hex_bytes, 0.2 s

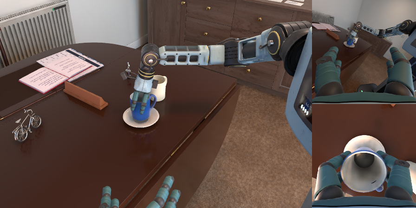R -69 682 923, -23 97 1, 7 1 100, 54, tips 19 -35 130, 19 35 131, -19 42 131, -19 -42 131. L -30 468 339, 15 7 99, 92 -38 -12, 112, tips 19 66 131, 19 -66 131, -19 -66 131, -19 66 131. Camera 764, 0 60 80, 100 0 0

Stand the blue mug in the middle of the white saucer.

7F97FF841800800800A68800800800800800800800800800800800800800800800800800800000800800800800800800800800800800800800
